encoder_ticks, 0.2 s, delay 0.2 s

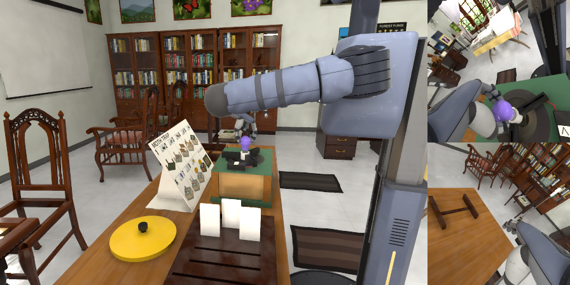R joints 114 87 -124 133 -132 86 -78, 420 -414 240, 4 3 -100, 62 -78 0, 96, tips 14 -27 114, 21 121 115, 4 122 115, -12 122 112, -28 115 94. L joints 79 7 -89 80 114 -76 -75, 413 -98 197, 0 0 -100, 79 61 0, 36, tips 15 -20 124, 24 -71 125, 6 -70 126, -10 -43 56, -22 -41 51. Torso joints 740. Base. Camera 167 881 501, 35 -89 -30, -93 -36 -2
3349,3033,642,3556,541,3026,1161,96,14,-27,114,21,121,115,4,122,115,-12,122,112,-28,115,94,2943,2127,1035,2956,3348,1189,1200,36,15,-20,124,24,-71,125,6,-70,126,-10,-43,56,-22,-41,51,740,0,0,2048

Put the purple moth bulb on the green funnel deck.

3350,3033,643,3556,543,3028,1161,96,16,-28,114,21,121,115,4,122,116,-12,122,112,-28,118,91,2963,1951,1007,2750,3345,874,718,21,17,-35,121,23,-64,124,6,-61,123,-11,-43,55,-21,-41,51,739,0,0,2048
